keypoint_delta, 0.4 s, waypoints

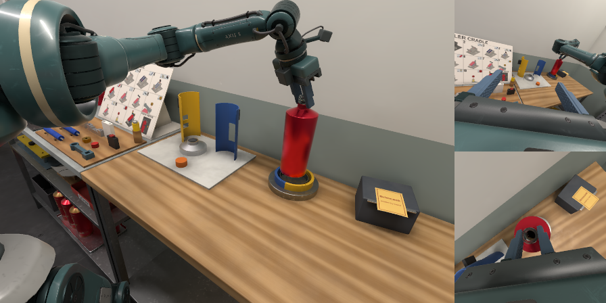R 204 193 638, 42 88 21, 46 0 -89, 28. L -659 135 699, 92 7 38, 39 -9 -92, 110. Base. Camera 461, 1 48 88, 100 -2 0

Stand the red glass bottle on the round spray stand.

R506526500512500475486500526 L499500500 B500500500
